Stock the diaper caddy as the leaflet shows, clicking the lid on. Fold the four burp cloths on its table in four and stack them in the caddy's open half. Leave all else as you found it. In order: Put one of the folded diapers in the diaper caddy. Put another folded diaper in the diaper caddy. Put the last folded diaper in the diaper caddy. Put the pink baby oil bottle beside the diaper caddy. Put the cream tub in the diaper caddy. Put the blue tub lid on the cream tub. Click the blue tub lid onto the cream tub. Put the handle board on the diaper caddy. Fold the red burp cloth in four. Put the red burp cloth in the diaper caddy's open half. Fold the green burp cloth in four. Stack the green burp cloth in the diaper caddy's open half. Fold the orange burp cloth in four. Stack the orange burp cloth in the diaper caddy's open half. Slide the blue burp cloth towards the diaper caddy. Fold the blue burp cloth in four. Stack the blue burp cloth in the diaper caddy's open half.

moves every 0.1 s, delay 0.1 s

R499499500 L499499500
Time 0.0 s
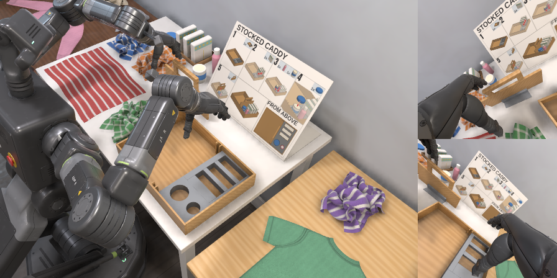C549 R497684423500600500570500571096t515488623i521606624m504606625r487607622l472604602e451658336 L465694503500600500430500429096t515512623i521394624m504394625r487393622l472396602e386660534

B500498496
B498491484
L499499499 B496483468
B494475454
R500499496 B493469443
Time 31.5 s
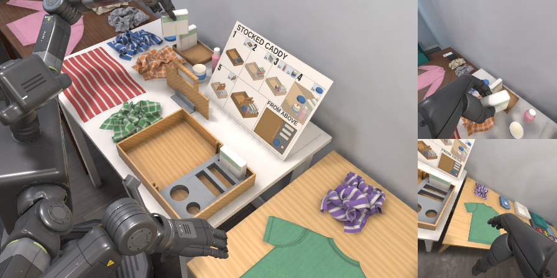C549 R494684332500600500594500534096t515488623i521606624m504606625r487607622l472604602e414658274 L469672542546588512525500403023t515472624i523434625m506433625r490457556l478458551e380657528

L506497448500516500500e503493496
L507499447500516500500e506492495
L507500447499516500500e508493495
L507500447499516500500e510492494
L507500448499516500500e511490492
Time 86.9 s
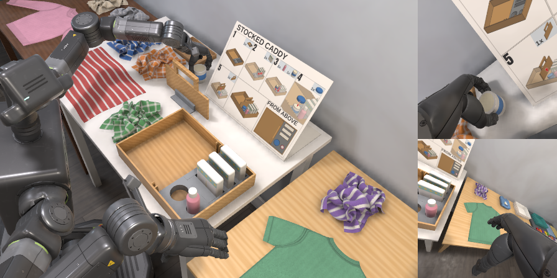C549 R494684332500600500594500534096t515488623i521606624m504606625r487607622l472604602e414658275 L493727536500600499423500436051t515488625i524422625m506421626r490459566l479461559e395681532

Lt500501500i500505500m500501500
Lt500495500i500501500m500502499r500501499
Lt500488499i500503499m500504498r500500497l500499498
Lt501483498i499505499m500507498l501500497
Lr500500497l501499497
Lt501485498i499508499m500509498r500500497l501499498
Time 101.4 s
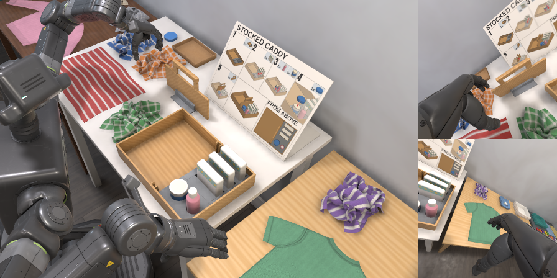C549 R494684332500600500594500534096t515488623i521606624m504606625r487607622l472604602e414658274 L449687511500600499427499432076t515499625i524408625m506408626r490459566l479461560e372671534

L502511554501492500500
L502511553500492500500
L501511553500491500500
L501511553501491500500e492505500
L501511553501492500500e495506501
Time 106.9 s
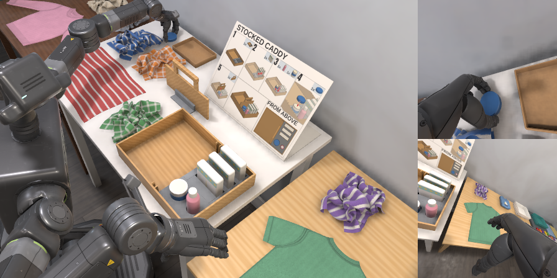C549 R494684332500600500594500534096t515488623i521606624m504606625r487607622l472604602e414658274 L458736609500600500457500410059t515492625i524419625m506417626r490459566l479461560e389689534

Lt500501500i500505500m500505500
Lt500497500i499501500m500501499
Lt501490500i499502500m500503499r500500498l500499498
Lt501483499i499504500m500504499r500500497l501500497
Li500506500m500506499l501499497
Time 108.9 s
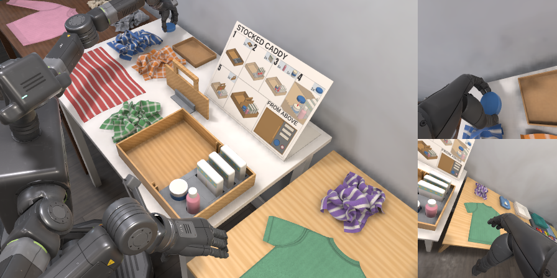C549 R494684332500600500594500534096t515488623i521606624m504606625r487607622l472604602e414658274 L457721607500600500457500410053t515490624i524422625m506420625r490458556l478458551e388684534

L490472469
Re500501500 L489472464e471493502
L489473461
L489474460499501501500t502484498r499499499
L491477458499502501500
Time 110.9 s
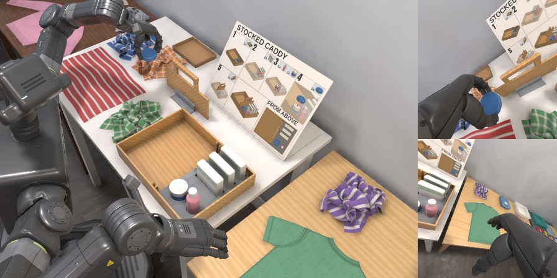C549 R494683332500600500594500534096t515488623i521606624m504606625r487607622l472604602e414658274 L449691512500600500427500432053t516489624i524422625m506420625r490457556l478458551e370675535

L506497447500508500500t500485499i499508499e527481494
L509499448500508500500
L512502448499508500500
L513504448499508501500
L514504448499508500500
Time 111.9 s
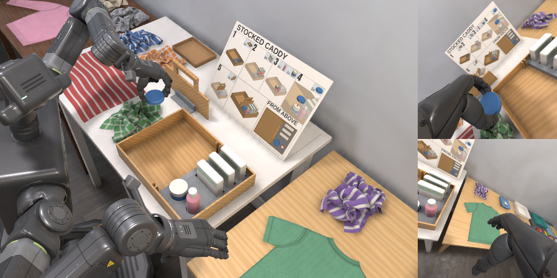C549 R494684332500600500594500534096t515488623i521606624m504606625r487607622l472604602e414658274 L461693458499600500412500453053t515489624i524422625m506420625r490457556l478458551e404656520

L514503449499508500500
L513504450499508499500
L513504450499507499500
L512504451499507500500e528492461
L512505452500506500500
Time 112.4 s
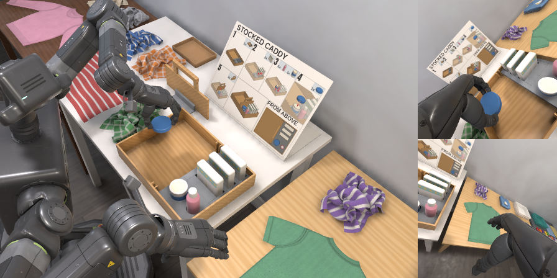C549 R494684332500600500594500534096t515488623i521606624m504606625r487607622l472604602e414658274 L468696432499600500406499465053t515489624i524422625m506420625r490457556l478458551e424651502

L513507455500506499500
L513509458499505499500
L512511461499504500500
L512512464
L511514467500502500500
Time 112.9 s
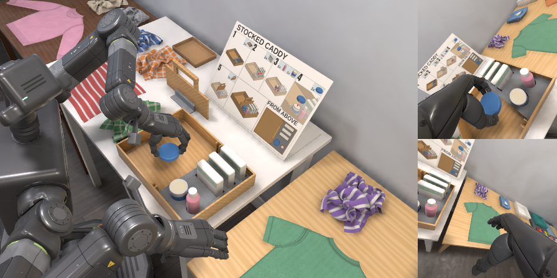C549 R494684332500600500594500534096t515488623i521606624m504606625r487607622l472604602e414658274 L475700409499600500404499474053t515489624i524422625m506420625r490457556l478458551e436650483

L509516474500502499500
L507517480499502499500e509506480
L505519488
L503520493
L501520497500500500500
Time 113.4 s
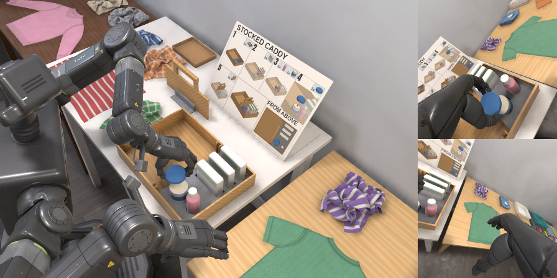C549 R494684332500600500594500534096t515488623i521606624m504606625r487607622l472604602e414658274 L480709398499600500403499476053t515489624i524422625m506420625r490457556l478458551e442653471

L501516498
L501512499
L500507500
L499503500
hold
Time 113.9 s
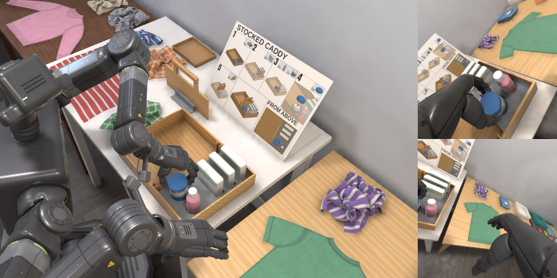C549 R494684332500600500594500534096t515488623i521606624m504606625r487607622l472604602e414658274 L480716397499600500403499476053t515489624i524422625m506420625r490457556l478458551e444657469

hold
L499499501
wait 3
L498500502
hold
L499499502
hold
L499499501
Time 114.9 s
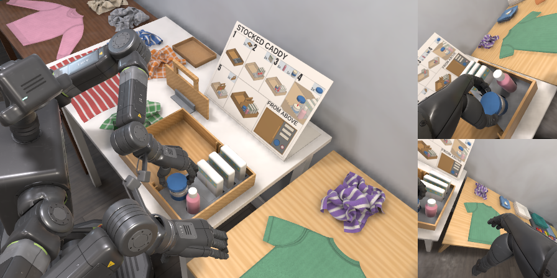C549 R494684332500600500594500534096t515488623i521606624m504606625r487607622l472604602e414658274 L480717397499600500403499476053t515489624i524422625m506420625r490457556l478458551e444658470

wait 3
L500500500
L500501500
L501502500500500499500
L501503500
L500503500
L499503500
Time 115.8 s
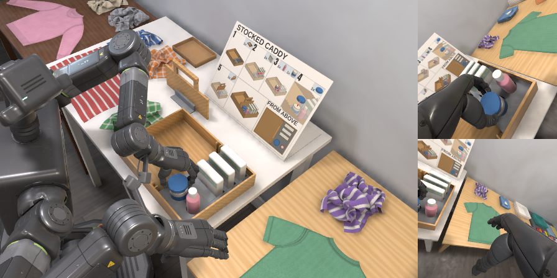C549 R494684332500600500594500534096t515488623i521606624m504606625r487607622l472604602e414658274 L481718397500600500403500476053t515489624i524422625m506420625r490457556l478458551e445658469

L499503500
L499503500
L499503501e504509499
L499503501e505512500
L500502501e505510500
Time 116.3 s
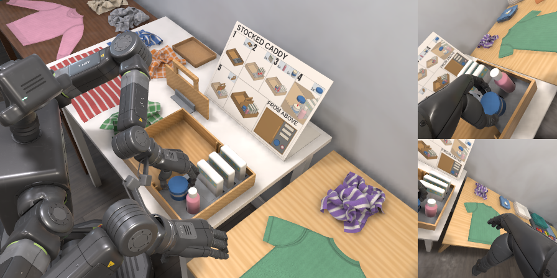C549 R494684332500600500594500534096t515488623i521606624m504606625r487607622l472604602e414658274 L481720397500600500403500476053t515489624i524422625m506420625r490457556l478458551e445660469

L500501501e502505499
L499500501e501502498
hold
hold
hold
hold
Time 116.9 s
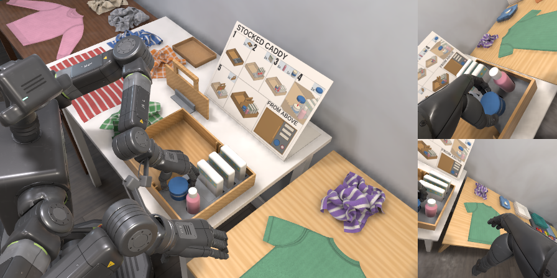C549 R494684332500600500594500534096t515488623i521606624m504606625r487607622l472604602e414658274 L481721397500600500403500476053t515489624i524422625m506420625r490457556l478458551e446663470

L499500501
hold
L499501501
L499502501
L499503501
L499503501
L499504501
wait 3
L499502501
L499501501
L499500501
L499499501
L499499501
L499499501
hold
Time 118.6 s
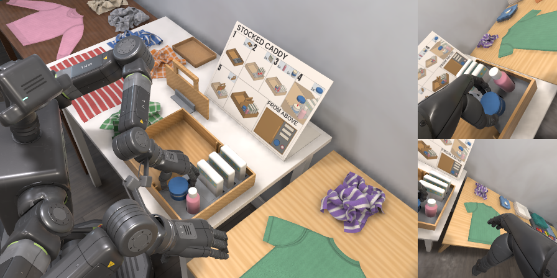C549 R494684332500600500594500534096t515488623i521606624m504606625r487607622l472604602e414658274 L481721397500600500403500476054t515490625i524422626m506420626r490457556l478458551e447663470

hold
Lt501492500i500504500m500504500
Lt500501500i500501500m500501500
Li500499500m500499500
Lt500501500i500498500m500498500
Lt500501500i500498500m500497500
Lt500502500i500497500m500497500
Lt500506500i500492500m500494500r500501504l500501503
Lt500504500
Lt500501500i499495500r500502507l501502506
Ll500501503
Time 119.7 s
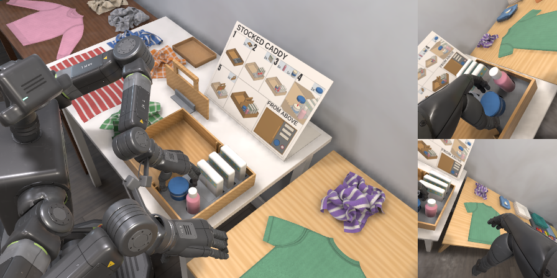C549 R494684332500600500594500534096t515488623i521606624m504606625r487607622l472604602e414658274 L481721397500600500403500476068t515496625i524413626m507413626r490458559l478459553e447663470

Lr500499503l500500503
Lr500500502l500500502
Lr500500502
hold
L499498501l501500501
L499496501r500501501
L499493501
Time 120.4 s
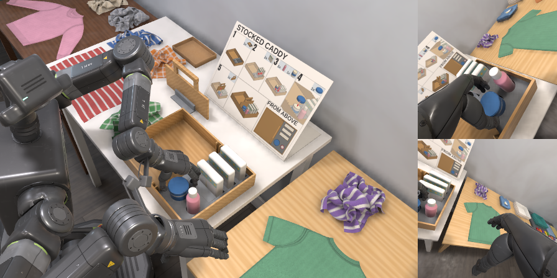C549 R494684332500600500594500534096t515488623i521606624m504606625r487607622l472604602e414658274 L481721397500600500403500476068t515495625i523412626m507412626r490459565l478460558e447663470

L499491501l500501501
L499489501
L499488500
L499490500
L499492501
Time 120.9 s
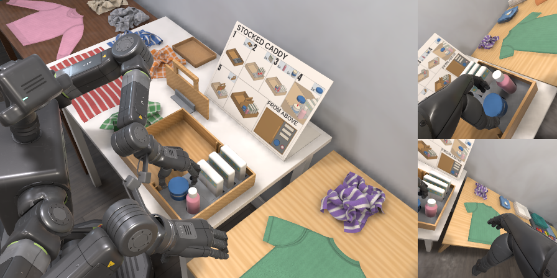C549 R494684332500600500594500534096t515488623i521606624m504606625r487607622l472604602e414658274 L481717397500600500403500476068t515495625i523412626m507412626r490460566l478461559e446661470

L500494501
hold
hold
hold
Lt505498501i500496499m500499500
Lt531480499i501481496m500489500r500500505l501500501
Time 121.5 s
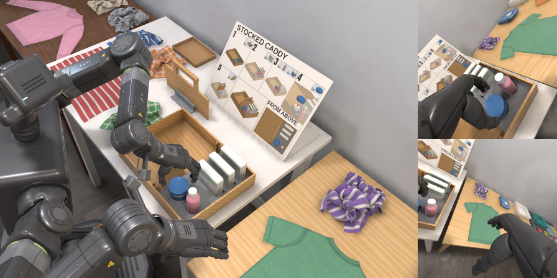C549 R494684332500600500594500534096t515488623i521606624m504606625r487607622l472604602e414658274 L481715397500600500403500476068t515495625i523412626m507412626r490460566l478461560e445660470

Lt552455486i502467489m499472500r499491535l500500514
Lt550433468i503458479m498450488r494448554l492477541
Lt518425455i502469481m498449478r493404531l483436537
Lt489440460i501482487m499465478r494411501l481423513
Lt480467478i500488490m499483485r497444478l487443490
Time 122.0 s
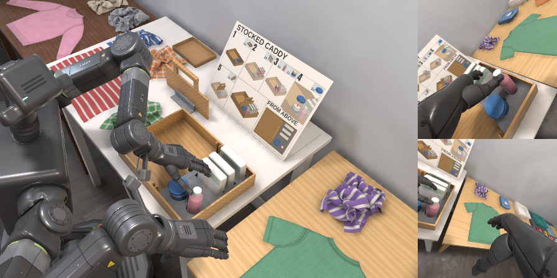C549 R494684332500600500594500534096t515488623i521606624m504606625r487607622l472604602e414658274 L481715397500600500403500476042t575418588i526365605m505357612r484390620l467422605e445660470

Lt489491495i499496497m499496496l496478488
Lt496507507i493520516m499520514r500503502
Lt495521513i490555530m499573520r503549520l502520511
Lt484534512i493578521m501602487r506591500l510557508
Lt472543502i497568506m502588460r507588461l517574478
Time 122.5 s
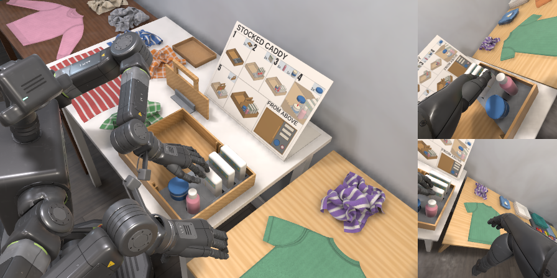C549 R494684332500600500594500534096t515488623i521606624m504606625r487607622l472604602e414658274 L482713397502600500403502476007t554411586i518395624m504382622r484388618l461395599e445660470

Lt471539494m502544457r505552451l514554461
Lt480523494r502514467l509520464
Lt490511497l503502485
Lt496502497m500501494r500500494l501500494
Lt497502498i501503499r500499495l501500496
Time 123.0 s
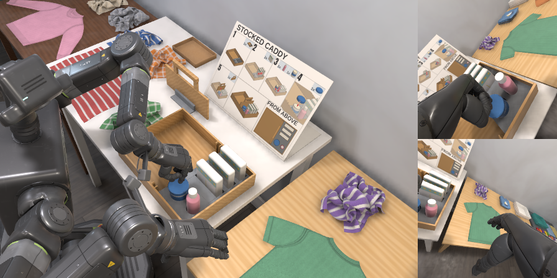C549 R494684332500600500594500534096t515488623i521606624m504606625r487607622l472604602e414658274 L481715397500600500403500476000t523454583i517449625m506456579r490460570l477461563e445660470

Lt498502499
Lt499501499l500500499
hold
Lt500500499
hold
L498500501
L497501501
L497503501
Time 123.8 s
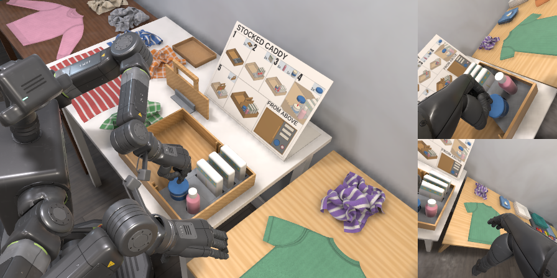C549 R494684332500600500594500534096t515488623i521606624m504606625r487607622l472604602e414658274 L481715397500600500403500476000t521456580i518452624m506457574r490459566l478461560e445660470

L497504502
L496505502
L496505502
L496505501
L497504501
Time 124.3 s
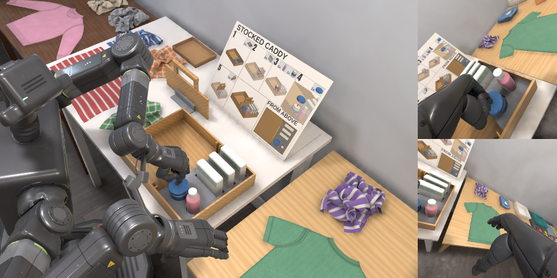C549 R494684332500600500594500534096t515488623i521606624m504606625r487607622l472604602e414658274 L479718397500600500403500476000t521456580i518452624m506457574r490459566l478461560e446662470

L498504501
L499504501
L499504501i499499500
L499506501
L499507501
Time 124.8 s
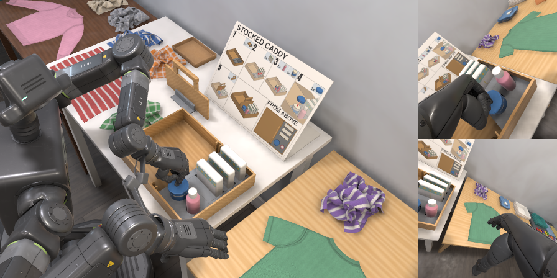C549 R494684332500600500594500534096t515488623i521606624m504606625r487607622l472604602e414658274 L479719397501600500403501476000t521456580i517453624m506457574r490459566l478461560e446662471

L498508501i499497501
Li499496502
Li499495502
L498508501i499496501
Li499497501
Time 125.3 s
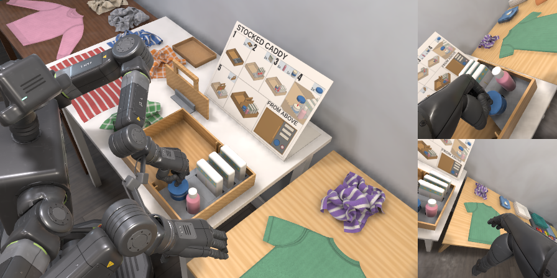C549 R494684332500600500594500534096t515488623i521606624m504606625r487607622l472604602e414658274 L479719397501600499403501476000t521456580i518454624m506457574r490459566l478461560e446663471

Li499496501
Li499494502
Li499495502
Li499493502
L497508501
L498509501i499495501
L498510501i499497501
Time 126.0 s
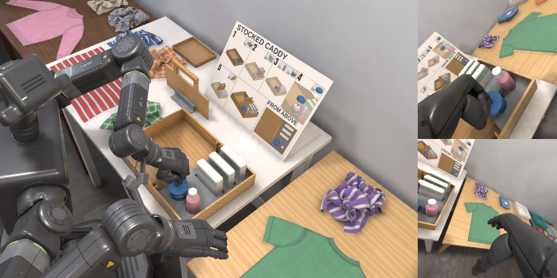C549 R494684332500600500594500534096t515488623i521606624m504606625r487607622l472604602e414658274 L480719397501600499403501476000t521456580i518454623m506457574r490459566l478461560e446663471

L498511501i498493503
L498512501i500499501
L498513501i499496502
L498514501i499498501
L497514500501501502500i499498501
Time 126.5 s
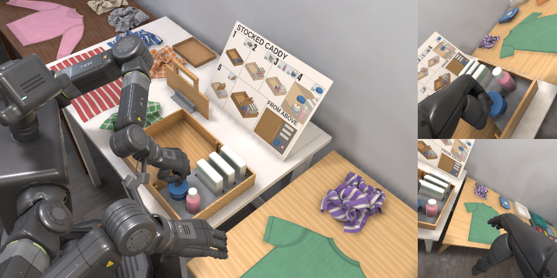C549 R494684332500600500594500534096t515488623i521606624m504606625r487607622l472604602e414658274 L480720398502600499403502475000t521456580i518457622m506457574r490459566l478461560e446663471

L497515500i500499501
Li500499501
Li500499501
Li499497501
hold
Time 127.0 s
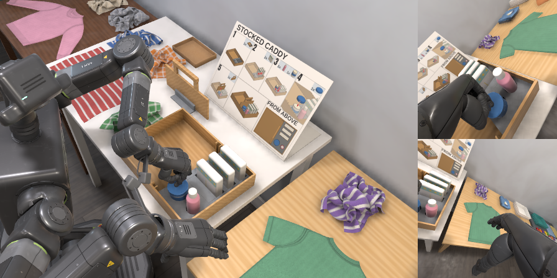C549 R494684332500600500594500534096t515488623i521606624m504606625r487607622l472604602e414658274 L481720398502600499403501475000t521456580i519462620m506457574r490459566l478461560e446664471

Li499495502
hold
L494512499
L494511499
L494508499i499496502
L494505499
L495502500
L496499500i500499501e500496497
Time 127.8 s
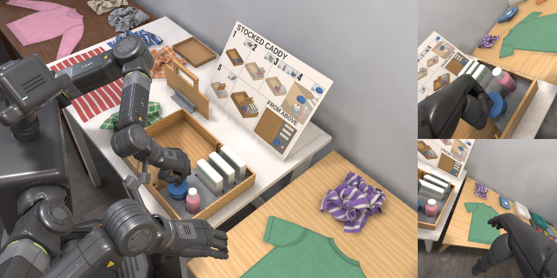C549 R494684332500600500594500534096t515488623i521606624m504606625r487607622l472604602e414658274 L480720398501600499403501476000t521456580i518459621m506457574r490459566l478461560e446663471

L497495500e498494498
L499491500i500502499e498493497
L501489500i499497501
L502489500i499495502
L501492500
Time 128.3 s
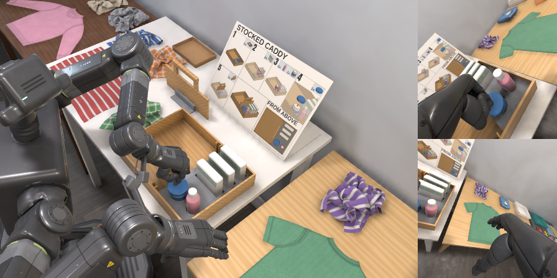C549 R494683332500600500594500534096t515488623i521606624m504606625r487607622l472604602e414657274 L480717397500600500403500476000t521456580i518458622m506457574r490459566l478461560e446661470

L501495500i499497501
L500497500
hold
Li500501500
Li500500501
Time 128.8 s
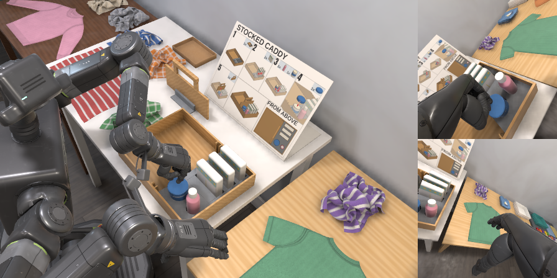C549 R494684332500600500594500534096t515488623i521606624m504606625r487607622l472604602e414657274 L481715397500600500403500476000t521456580i517452624m506457574r490459566l478461560e445660470

hold
Lt500500503i500496501m500500501
Lt499503520i499481504m500498513
Lt496521539i501461504m499483537
Lt495545539i504450500m499460547l501500500
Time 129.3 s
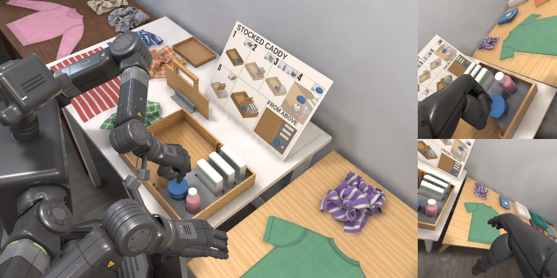C549 R494684332500600500594500534096t515488623i521606624m504606625r487607622l472604602e414657274 L481714397500600500403500476000t521456586i517449625m506457577r490459566l478461560e445660470

Lt496549524i506459497m501446535
Li506475495m502457514
Lt499517498i503487496m501475501
Lt499507498m500488500
hold
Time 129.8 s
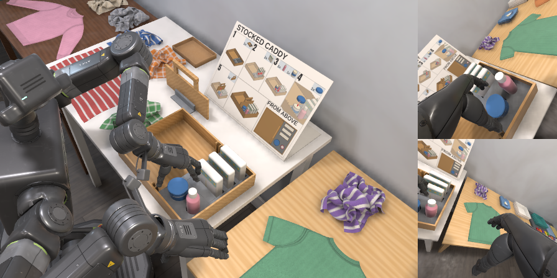C549 R494684332500600500594500534096t515488623i521606624m504606625r487607622l472604602e414657274 L481715397500600500403500476093t516508624i523399626m506400625r490459566l478461560e445660470

hold
Lt500501500m500499500
hold
Li501498499m500501500
Lt500494502i501503500m500506500
Lt500489502i501508500m500512500
Lt500487501i500506499m500512500
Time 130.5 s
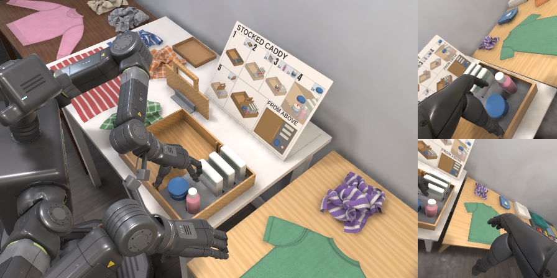C549 R494684332500600500594500534096t515488623i521606624m504606625r487607622l472604602e414657274 L481715397500600500403500476096t515511623i523401626m506396625r490459566l478461560e445660470

Lt500490500i500504498m500505500
Lt500498499i500499499m500505500
Lt500500499m500501500
Lt500496500i500503500m500504500l501500499
Lt500498500i500502500m500502500l501500500
Lt500494501m500503500
Lt500501500i500501500m501500500
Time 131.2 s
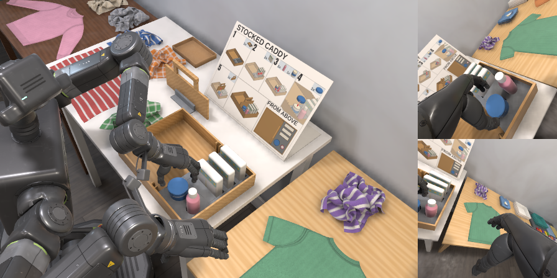C549 R494684332500600500594500534096t515488623i521606624m504606625r487607622l472604602e414657274 L481715397500600500403500476072t515496624i524409626m506410625r490459566l479461560e445660470

Lt500501500i500501500
Lm500499500
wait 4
L499500501
L499501501
L499504501
L500506501
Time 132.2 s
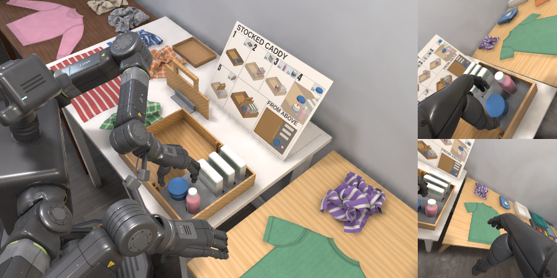C549 R494684332500600500594500534096t515488623i521606624m504606625r487607622l472604602e414657274 L481715397500600500403500476072t515496624i524410626m506409625r490459566l479461560e445660470

L500508500
L499509500
L498510501
L499509501
L499506501
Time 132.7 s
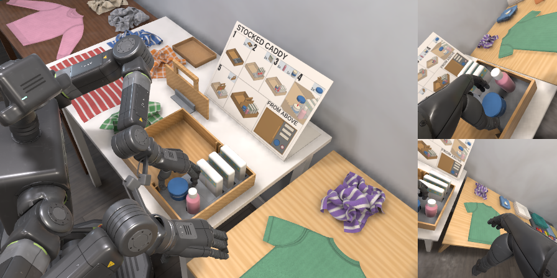C549 R494684332500600500594500534096t515488623i521606624m504606625r487607622l472604602e414657274 L481719397500600500403500476072t515496624i524410626m506409625r490459566l479461560e446663470

L499504501
hold
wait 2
Lt500497500i500503500m500503500
Lt500495500i500504500m500505500
Li500504500m500505500
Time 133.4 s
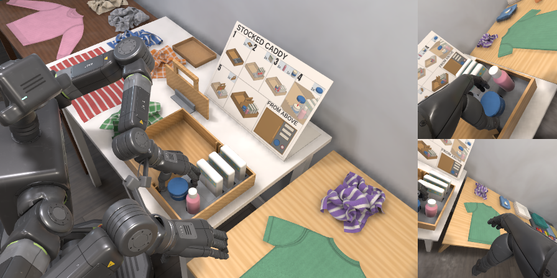C549 R494684332500600500594500534096t515488623i521606624m504606625r487607622l472604602e414657274 L481722397500600500403500476071t515496624i524410626m506410625r490459566l479461560e447664470

Lt500495500i500504500m500505500
Lt500496500i500504500m500505500
Lt500501500i500504500m500505500
Lt500502500i500505500m500505500
Li500505500m501500500
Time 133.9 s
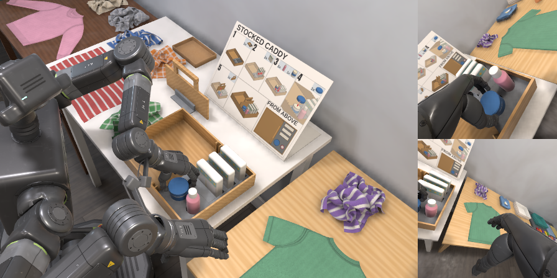C549 R494684332500600500594500534096t515488623i521606624m504606625r487607622l472604602e414657274 L481722397500600500403500476058t515491624i524417626m506418625r490459566l479461560e447664470

Li500505500m500499500
Li500505500
Lt500497500i500501500m500502500
Lt500492500i500503500m500505500r500500499l500499498
Lt500488499i499505499m500506499r500500497l501500497
Lt500488500i499506499m500505499l501500497
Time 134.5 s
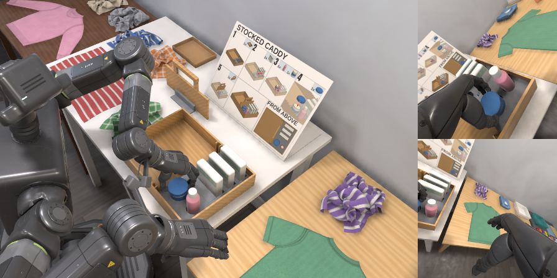C549 R494684332500600500594500534096t515488623i521606624m504606625r487607622l472604602e414657274 L481722397500600500403500476055t515491624i524421626m506420626r490459565l479461559e447664470

Lt500487499i499508499m500507498r500500497l501500497
Lr500500497
Lm500507499l500500498
Lr500500497l500500498
hold
Lr500499497l500499498
hold
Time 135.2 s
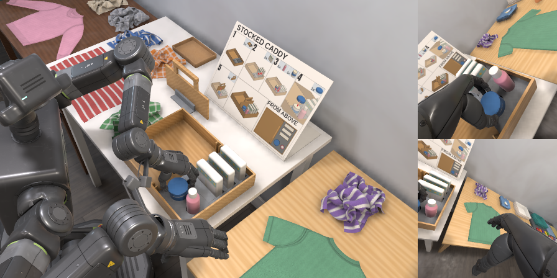C549 R494684332500600500594500534096t515488623i521606624m504606625r487607622l472604602e414657274 L481722397500600500403500476054t515490624i524422625m506421625r490460559l479461554e447664470

L499498500
L499497500r500499498l500499499
L499496500500500501500
L499495501
L499494501r499499499l500499499
L499494500
